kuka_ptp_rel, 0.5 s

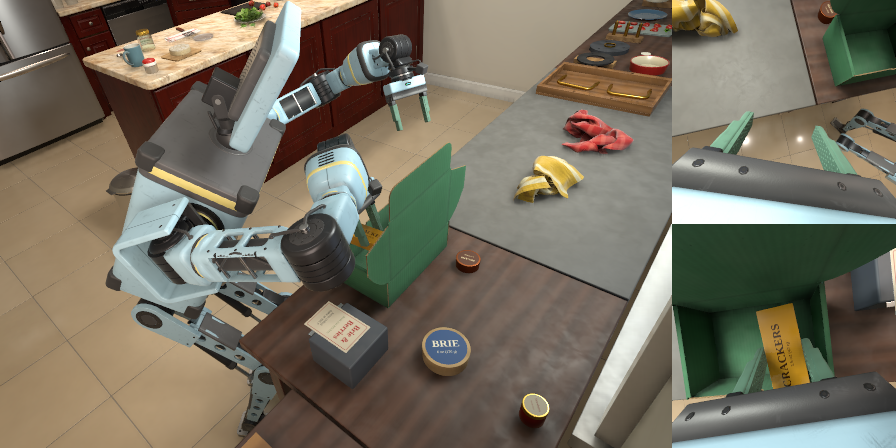R joints 141 23 -91 118 -89 100 124, 445 -83 126, 30 -19 -94, -51 -86 1, 48. L joints 116 60 -54 94 -79 95 -24, 556 326 196, 23 -41 -88, -87 -49 0, 82. Torso joints 316. Base. Camera 508 -855 803, -14 76 -64, 99 10 -10

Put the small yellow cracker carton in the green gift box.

R: PTP_REL {A1 -5.77, A2 3.36, A3 -4.93, A4 1.42, A5 -8.33, A6 -3.54, A7 -0.57}
R: GRIP(45.1)
L: PTP_REL {A1 -0.03, A2 0.07, A3 0.02, A4 0.02, A5 0.04, A6 -0.01, A7 -0.04}
